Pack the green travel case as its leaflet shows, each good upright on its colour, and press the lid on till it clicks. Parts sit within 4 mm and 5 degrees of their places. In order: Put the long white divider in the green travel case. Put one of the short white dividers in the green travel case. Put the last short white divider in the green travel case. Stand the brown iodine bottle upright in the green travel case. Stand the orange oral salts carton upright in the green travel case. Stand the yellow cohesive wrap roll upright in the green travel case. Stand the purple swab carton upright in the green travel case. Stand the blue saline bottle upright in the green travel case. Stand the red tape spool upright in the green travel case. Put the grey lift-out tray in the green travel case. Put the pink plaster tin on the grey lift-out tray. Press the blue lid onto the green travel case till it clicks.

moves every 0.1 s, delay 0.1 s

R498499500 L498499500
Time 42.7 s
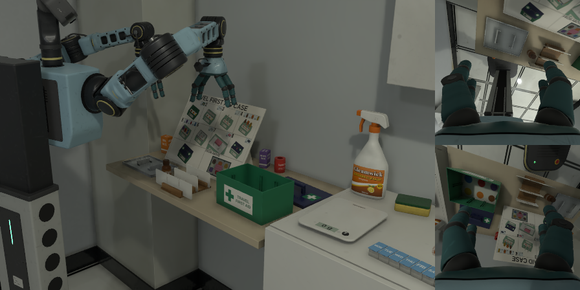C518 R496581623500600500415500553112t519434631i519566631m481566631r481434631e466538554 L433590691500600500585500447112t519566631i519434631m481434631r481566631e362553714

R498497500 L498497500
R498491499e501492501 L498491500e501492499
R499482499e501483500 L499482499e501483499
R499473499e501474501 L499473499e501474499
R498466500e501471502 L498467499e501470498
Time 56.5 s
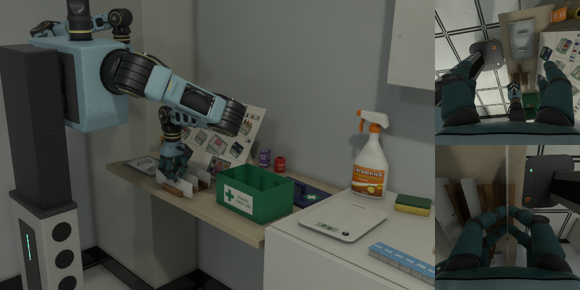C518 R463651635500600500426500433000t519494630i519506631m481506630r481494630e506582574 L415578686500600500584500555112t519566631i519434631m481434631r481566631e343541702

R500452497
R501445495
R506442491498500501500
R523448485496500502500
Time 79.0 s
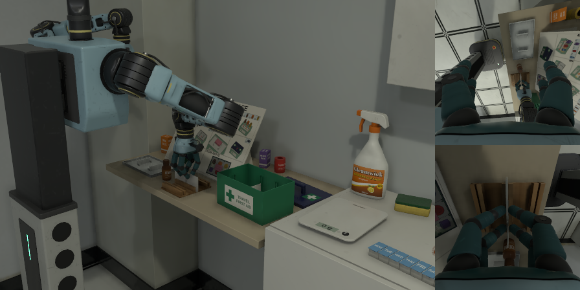C518 R473651645500600500425500434001t519491631i519508631m481510631r481492631e504583577 L415578686500600500584500555112t519566631i519434631m481434631r481566631e343541702

Rt500500501i500500499m500496501r500501500
Rt500505497i500490495m500492496r500510495
Rt500517490i500473483m500475485r500526483
Rt500527482i500461469m500463470r500539468
Rt500528480i500459465m500461466r500541464
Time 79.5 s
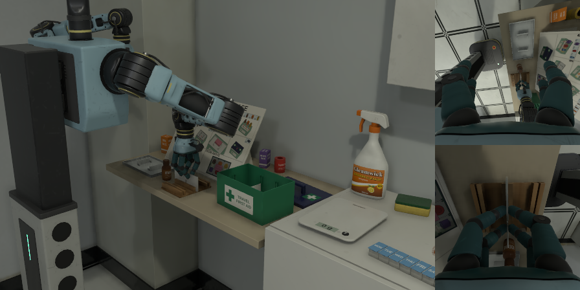C518 R473651645500600500425500434000t519493630i519507631m481507631r481494631e504583577 L415578686500600500584500555112t519566631i519434631m481434631r481566631e343541702

Rt500527481m500462467r500540465
hold
Rt500526482r500539466
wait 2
R500486499
R500472499
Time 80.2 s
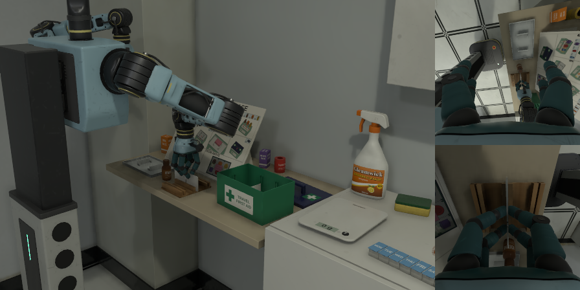C518 R473651645500600500425500434000t519494629i519506630m481506630r481495630e504583577 L415578686500600500584500555112t519566631i519434631m481434631r481566631e343541702

R500459498500501500500
R501453496500503500500e510481500
R506449491501514500500e513480492
R515448483502525500500
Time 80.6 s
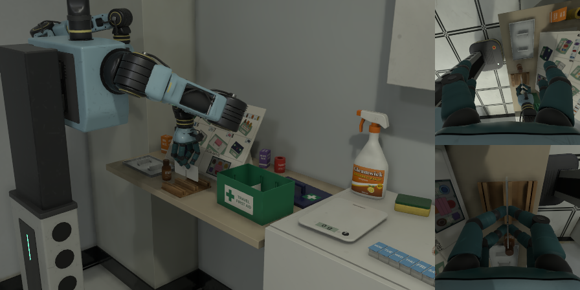C518 R473640645500600500424500435000t519494629i519506630m481506630r481495630e507579576 L415578686500600500584500555112t519566631i519434631m481434631r481566631e343541702

R533456472502536500500
R549467463501541501500
R561478456499543501500
R566484453497544502500
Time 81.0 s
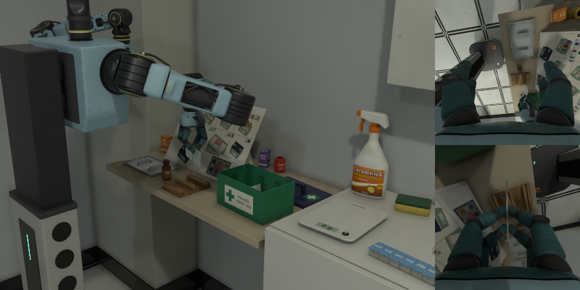C518 R482625638501600503407502465000t519494629i519506630m481506630r481495630e512573566 L415578686501600500584500555112t519566631i519434631m481434631r481566631e343541702

R566486450497544502500
R564486448497544502500
R560485445499543503500
R557484442500543503500
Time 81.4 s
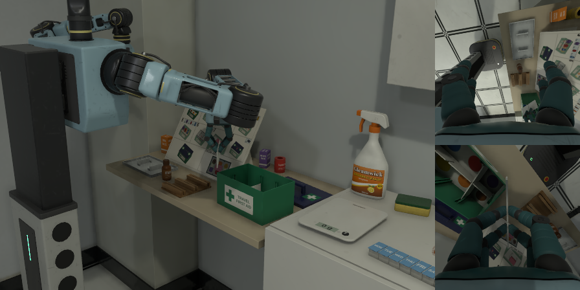C518 R504620622499600501401499514000t519494629i519506630m481506630r481495630e515568546 L416578686500600500584500555112t519566631i519434631m481434631r481566631e343541702

R555483439500542503500
R552485441500541503500
R546497454499535501500
R538513471499527499500
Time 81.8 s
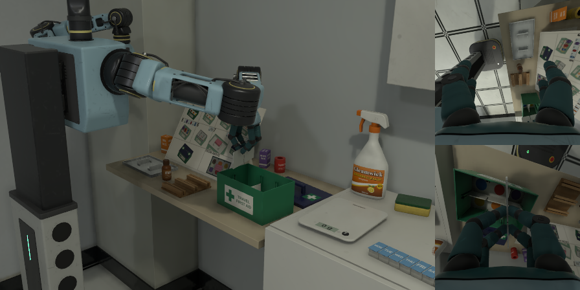C518 R523615603496600503420495560000t519494629i519506630m481506630r481495630e511561526 L416578686500600500584500555112t519566631i519434631m481434631r481566631e343541702

R527526491497516497500
R517530503497507496500
R508523507497501496500
hold
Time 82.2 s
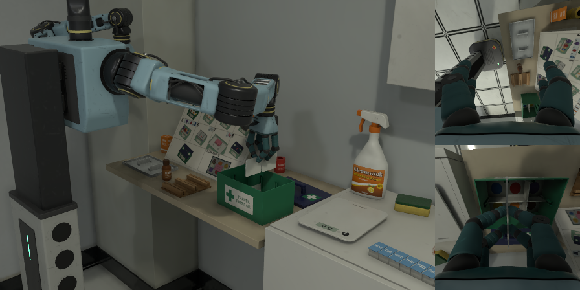C518 R534621596497600501437497578000t519494629i519506630m481506630r481495630e510561524 L416578686500600500584500555112t519566631i519434631m481434631r481566631e343541702

Rt500526483m500462466
hold
hold
hold
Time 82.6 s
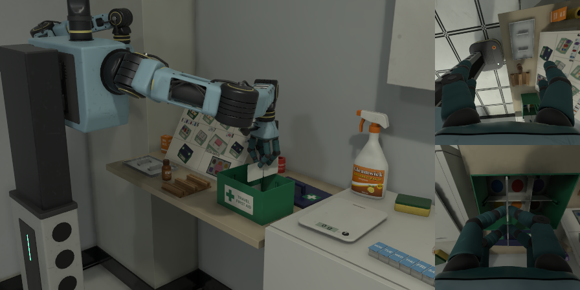C518 R535624598500600500436500577000t519494630i519506630m481506630r481495630e511563525 L416578686500600500584500555112t519566631i519434631m481434631r481566631e343541702

hold
hold
R498499501
hold
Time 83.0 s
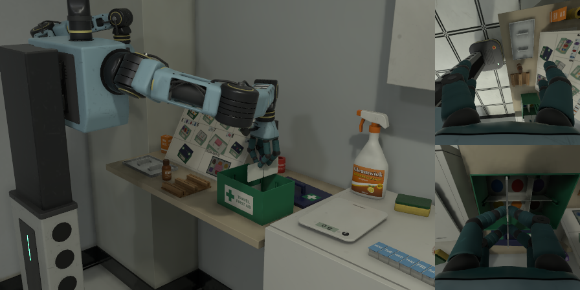C518 R535624598500600500436500577000t519494630i519506630m481506630r481495630e511563525 L416578686500600500584500555112t519566631i519434631m481434631r481566631e343541702

hold
hold
hold
R500502498501500500500
R501504498502501501500
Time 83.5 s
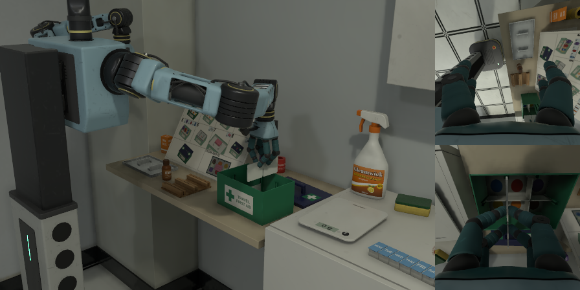C518 R535624598500600500436500577000t519494630i519506630m481506630r481495630e511563525 L416578686500600500584500555112t519566631i519434631m481434631r481566631e343541702

R501509497
R500512498
R499515499
R499515500
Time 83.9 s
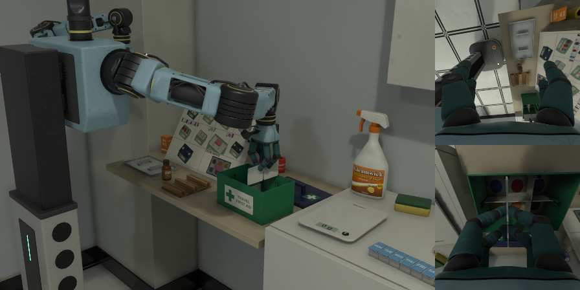C518 R535627597499600502437498578000t519494630i519506630m481506630r481495630e510563525 L416578686500600500584500555112t519566631i519434631m481434631r481566631e343541702

R499515500
R499514499e501501503
R499510499
hold
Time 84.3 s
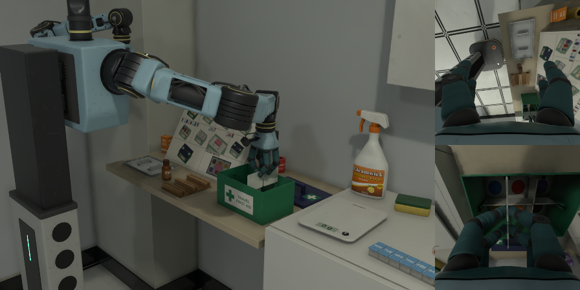C518 R535632598499600502437498578000t519494630i519506630m481506630r481495630e510565525 L416578686500600500584500555112t519566631i519434631m481434631r481566631e343541702

hold
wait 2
R499508500
R499518500
R499526500
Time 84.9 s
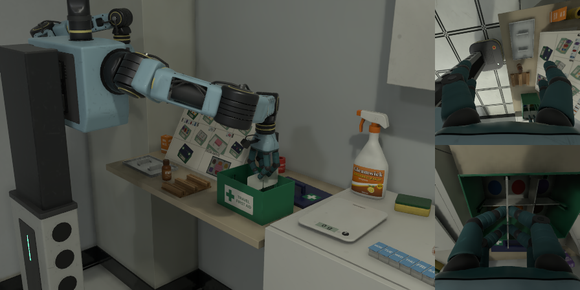C518 R535634598499600502437498578000t519494630i519506630m481506630r481495630e510564526 L416578686500600500584500555112t519566631i519434631m481434631r481566631e343541702

R498528499
R499528499500500499500
R498528499
R499527499
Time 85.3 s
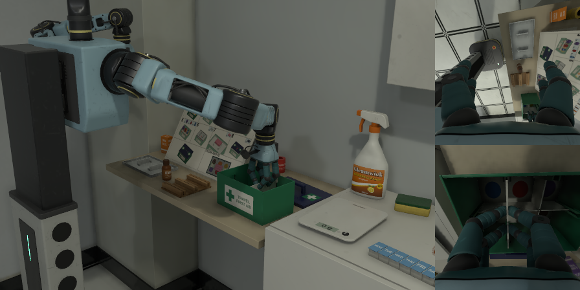C518 R535643598499600501437498578000t519494630i519506630m481506630r481495630e510567527 L416578686500600500584500555112t519566631i519434631m481434631r481566631e343541702

R499525499
R499517500
Rt500525483i500460466m500461465
hold
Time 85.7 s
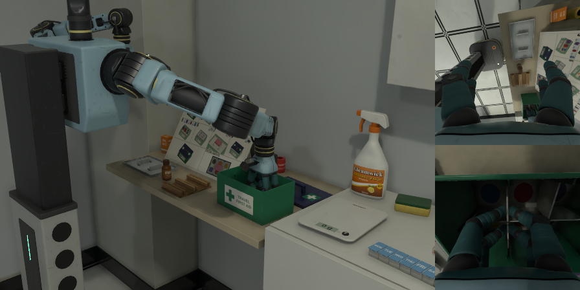C518 R535651598499600501437498577000t519494630i519506630m481506630r481495630e510571529 L416578686500600500584500555112t519566631i519434631m481434631r481566631e343541702

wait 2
Rt500514493i500477486m500477486r500523486
Rt500501500i500499500m500501500r500501500
Rt500498500i500502500m500502500r500498500
R499500499t500496500i500504500m500504500r500496500
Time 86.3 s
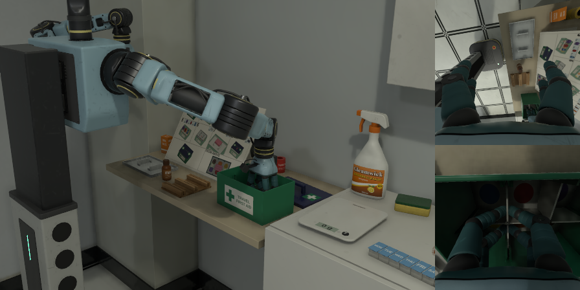C518 R535652598499600501437498578000t519493630i519506631m481507630r481494631e510571529 L416578686500600500584500555112t519566631i519434631m481434631r481566631e343541702

Rt500494500i500506500m500505500r500493500
Rt500493501i500507500m500506500r500492500
Rt500496501i500505500m500504500r500495500
hold
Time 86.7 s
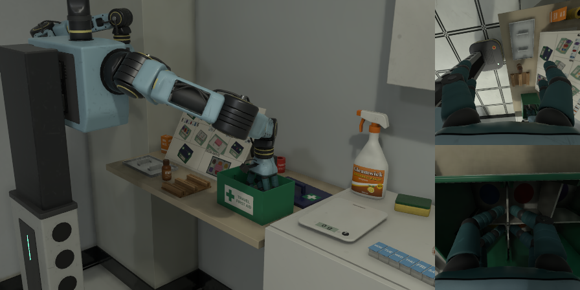C518 R535652598499600501437498578009t519487630i519512631m481512631r481488631e510571529 L416578686500600500584500555112t519566631i519434631m481434631r481566631e343541702

R499493500
R499481500
R500468500
R499459499
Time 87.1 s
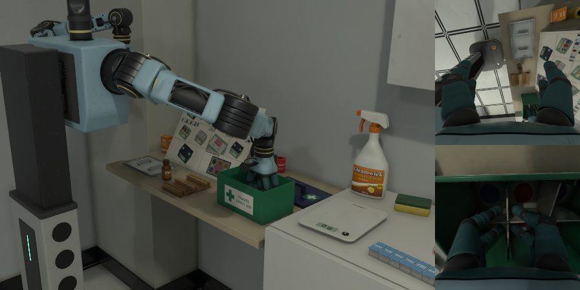C518 R535650598499600501437498578013t519486631i519515631m481514631r481486631e510570529 L416578686500600500584500555112t519566631i519434631m481434631r481566631e343541702

R496457502500499500500
R488461507500497500500
R476467518500493500500
R461475529499488500500
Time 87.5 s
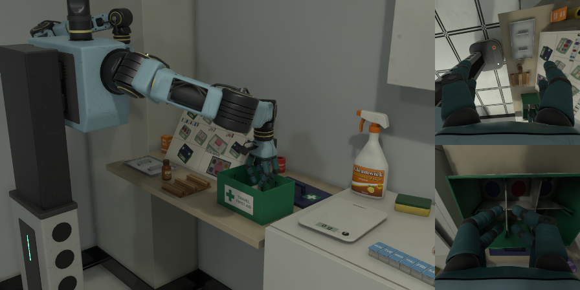C518 R534637598500600502436499577013t519486631i519515631m481514631r481485631e510566526 L416578686500600500584500555112t519566631i519434631m481434631r481566631e343541702

R450483539500482500500
R444492545500476500500e509512536
R442499548500471500500t500487500i500512500m500512500r500488500e509514543
R442503549500468500500
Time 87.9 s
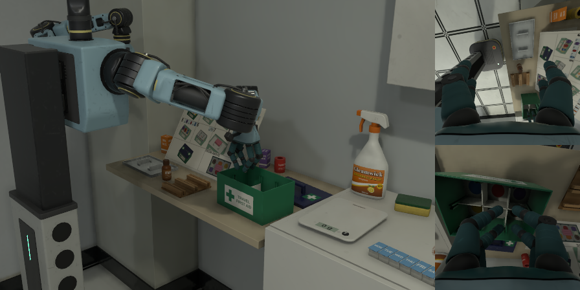C518 R519630610500600501423499564013t519486631i519515631m481514631r481485631e512568533 L416578686500600500584500555112t519566631i519434631m481434631r481566631e343541702

R442505549500466499500
R442505549501465499500t500496500
R442505549501465499500
R442505548501466500500
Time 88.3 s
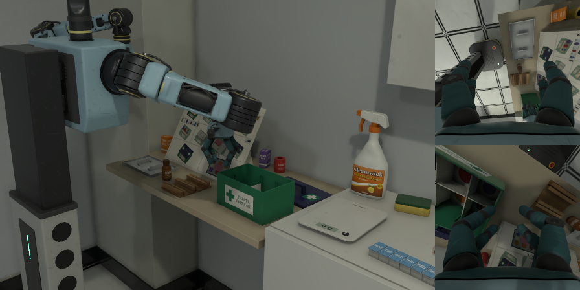C518 R500632626501600501405500530037t519473631i519526631m481525631r481474631e514573551 L416578686500600500584500555112t519566631i519434631m481434631r481566631e343541702

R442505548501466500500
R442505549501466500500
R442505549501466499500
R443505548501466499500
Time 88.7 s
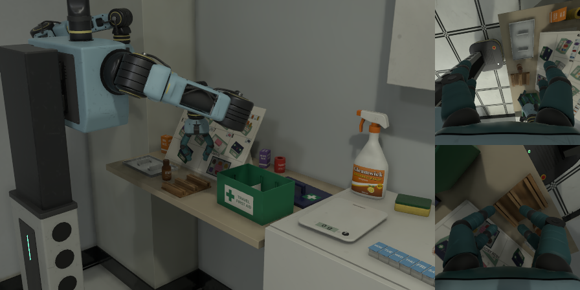C518 R480634643500600501400501490037t519473631i519527631m481526631r481474631e509578572 L416578686500600500584500555112t519566631i519434631m481434631r481566631e343541702

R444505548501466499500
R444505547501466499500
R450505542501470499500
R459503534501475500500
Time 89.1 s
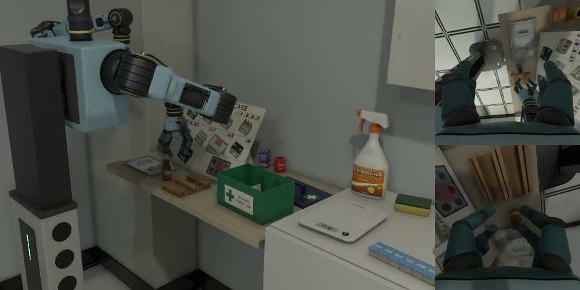C518 R461636659501600501412501452037t519473631i519527631m481526631r481474631e498578592 L415578686500600500584500555112t519566631i519434631m481434631r481566631e343541702

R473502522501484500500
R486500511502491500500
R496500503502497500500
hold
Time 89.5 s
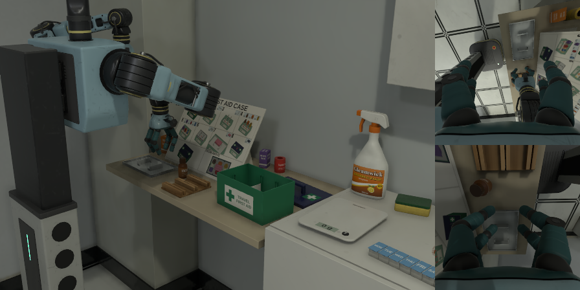C518 R449637669502600501426502433038t519473631i519527631m481526631r481474631e488577603 L415578686500600500584500555112t519566631i519434631m481434631r481566631e343541702

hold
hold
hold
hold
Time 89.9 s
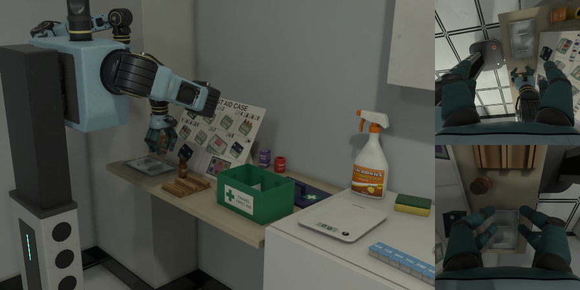C518 R450637669501600502426503433038t519473631i519527631m481526631r481474631e489577603 L415578686500600500584500555112t519566631i519434631m481434631r481566631e343541702

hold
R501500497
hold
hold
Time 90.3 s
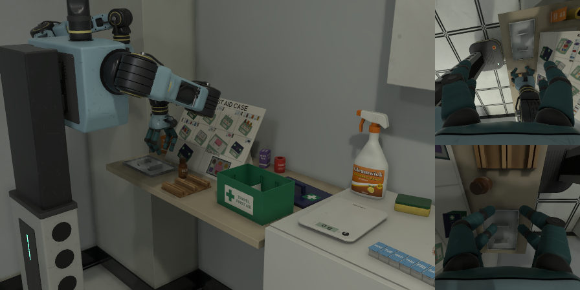C518 R450637669501600502426503433038t519473631i519527631m481526631r481474631e489577602 L415578686500600500584500555112t519566631i519434631m481434631r481566631e343541702

hold
hold
R515499503500492500500
R529498507500485500500
R540498510500480500500
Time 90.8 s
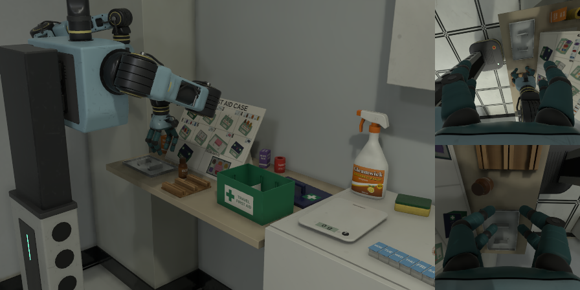C518 R452637669501600502429502430038t519473631i519527631m481526631r481474631e489577602 L415578686500600500584500555112t519566631i519434631m481434631r481566631e343541702

R539497509500480501500
R528498506500486501500
hold
hold
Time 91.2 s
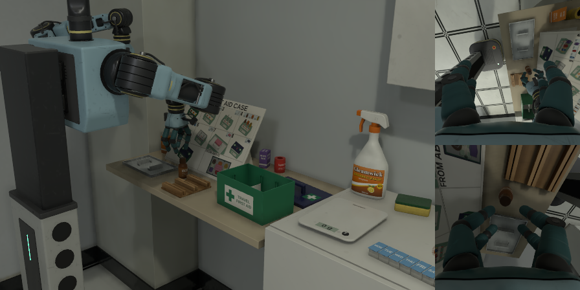C518 R464636673500600502445501417037t519473631i519527631m481526631r481474631e492574601 L416578686500600500584500555112t519566631i519434631m481434631r481566631e343541702

R500499499501499499500
hold
hold
R500509499
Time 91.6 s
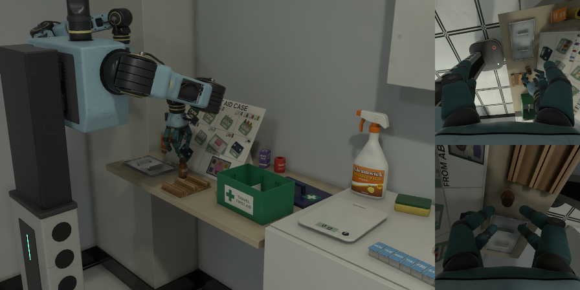C518 R464636673500600502446502416037t519473631i519527631m481526631r481474631e492574601 L415578686500600500584500555112t519566631i519434631m481434631r481566631e343541702

R500518499
R500526499
R500525498
R500518498501500499500
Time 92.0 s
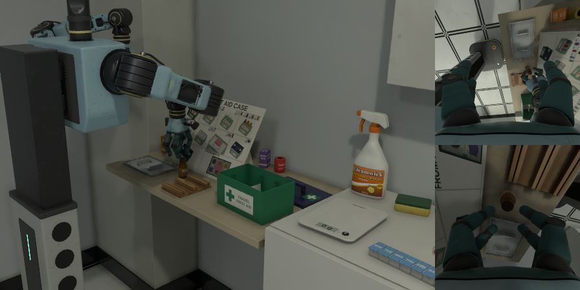C518 R464642673500600502446502416038t519473631i519527631m481526631r481474631e491576601 L415578686500600500584500555112t519566631i519434631m481434631r481566631e343541702

hold
hold
hold
hold
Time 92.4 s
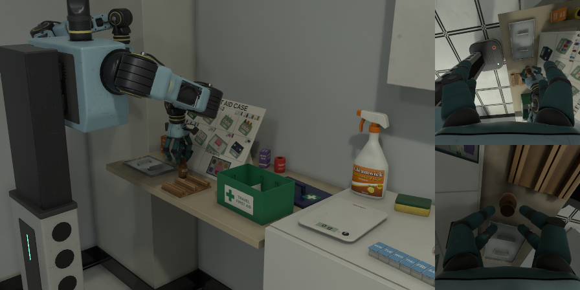C518 R464646673501600503446503416037t519473631i519527631m481526631r481474631e490578601 L415578686500600500584500555112t519566631i519434631m481434631r481566631e343541702

Rt500506500i500494500m500495500r500506500
Rt500512500i500488500m500489500r500512500
Rt500512500i500488500
Rt500511500i500489500m500489500r500511500
Rt500501500i500500499m500496500r500505500
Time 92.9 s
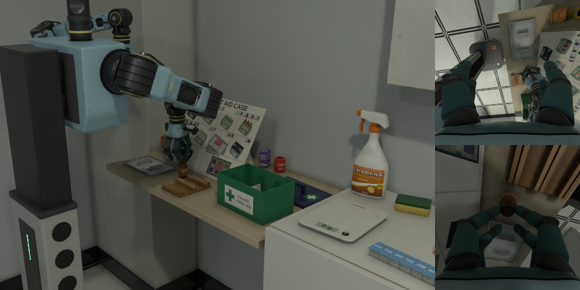C518 R464646673501600503446503416019t519483632i519518631m481517631r481483631e490578601 L415578686500600500584500555112t519566631i519434631m481434631r481566631e343541702

Ri500500499m500496500r500504500
Rt500509497i500488496m500493498r500508497
Rt500521491i500470487m500476488r500524487
Rt500531483i500457472m500464474r500536473
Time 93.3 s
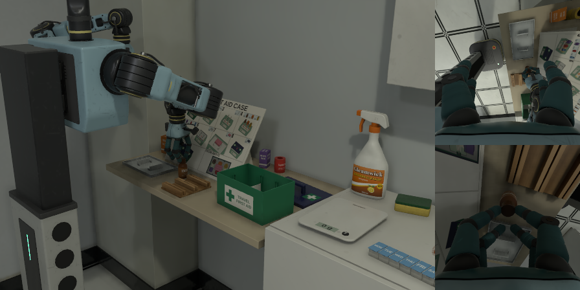C518 R464646673501600503446503416018t519484632i519518631m481511630r481491630e490578601 L415578686500600500584500555112t519566631i519434631m481434631r481566631e343541702

Rt500532480i500454466m500466472r500534472
Rt500531481i500454467m500468474r500531474
Rr500531475
hold
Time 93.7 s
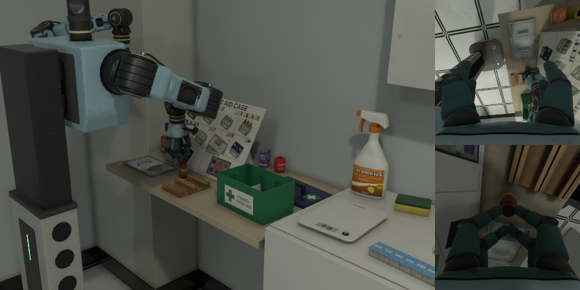C518 R464646673501600503446503416015t519486630i519518631m481505627r481496627e490578601 L415578686500600500584500555112t519566631i519434631m481434631r481566631e343541702

hold
R500487498
R500473496501499501500
R504458491501495501500
R510452483501490502500
R525458471502483502500
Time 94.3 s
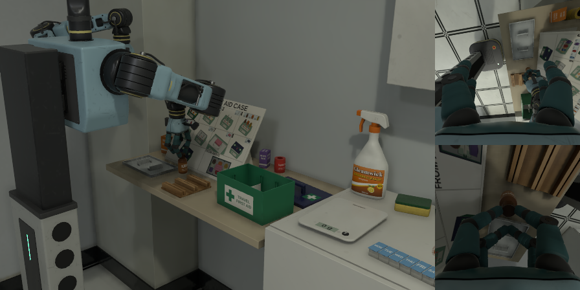C518 R464639672500600504447503415015t519486630i519518631m481505627r481496627e493575600 L415578686500600500584500555112t519566631i519434631m481434631r481566631e343541702

R539467461502477502500
R550476454503473502500
R555479451503471502500
R556480450503470502500
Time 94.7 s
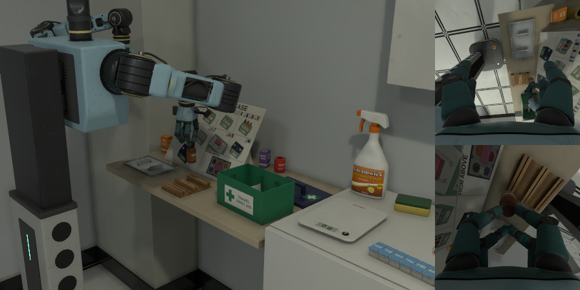C518 R475627662497600507468505405015t519486630i519518631m481505627r481496627e506570587 L415578686501600500584500555112t519566631i519434631m481434631r481566631e343541702

R556480450504470501500
R555481450504470501500
R555481450504470501500
R556481450504470500500
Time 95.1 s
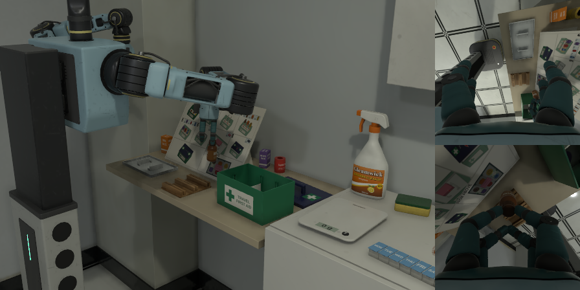C518 R494620646493599510501510401015t519486630i519518631m481505627r481496627e515566565 L415578686500600500584500555112t519566631i519434631m481434631r481566631e343541702

R555482450505470500500
R552489450505469499500
R547496451505468498500
R537504457504472497500
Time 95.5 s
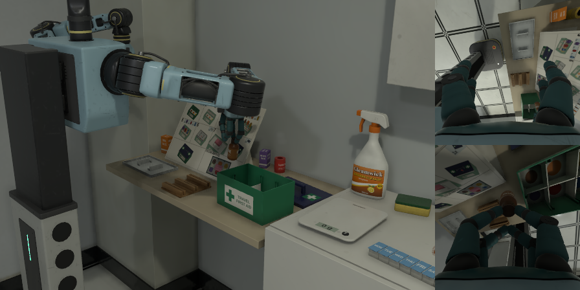C518 R512614630489599513536516408015t519486630i519518631m481505627r481496627e516561546 L416578686500600500584500555112t519566631i519434631m481434631r481566631e343541702

R527507466503477497500
R515506479501486498500
R507503490500493499500
hold
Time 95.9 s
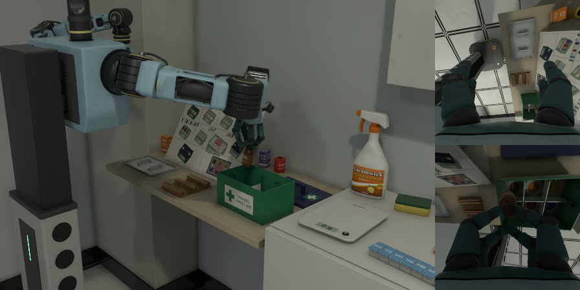C518 R523616617487598514561518423015t519486630i519518631m481505627r481496627e515560535 L416578686500600500584500555112t519566631i519434631m481434631r481566631e343541702

hold
hold
hold
hold
hold
